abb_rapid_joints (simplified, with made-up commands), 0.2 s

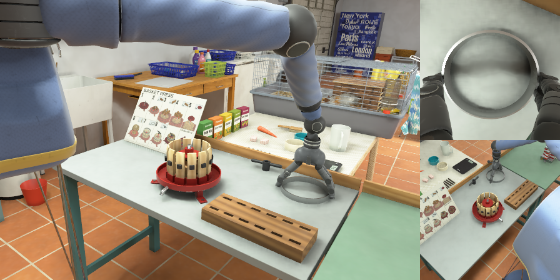R joints 90 16 -134 56 -51 23 -164, 973 -235 814, 0 0 -100, 53 -85 0, 152, tips 0 -100 171, 15 101 171, -15 100 171. Torso joints 824. Base. Camera -22 -906 1415, 58 74 -34, 80 -60 4
MoveAbsJ [90.0,16.1,-134.3,56.3,-50.8,22.6,-163.8], v10, fine, tool0;
g_MoveTo 152.3;
Set_thumb [0.0,-100.1,171.3];
Set_index [15.2,100.7,171.4];
Set_middle [-15.2,100.4,171.3];
Set_torso [823.6];
Set_base [0.0,0.0,0.0];

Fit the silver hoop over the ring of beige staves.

MoveAbsJ [90.8,16.4,-134.1,57.5,-51.2,22.2,-163.3], v40, fine, tool0;
Set_thumb [0.0,-65.0,182.6];
Set_index [15.2,74.0,181.1];
Set_middle [-15.2,72.4,181.3];
Set_base [0.1,0.0,0.0];
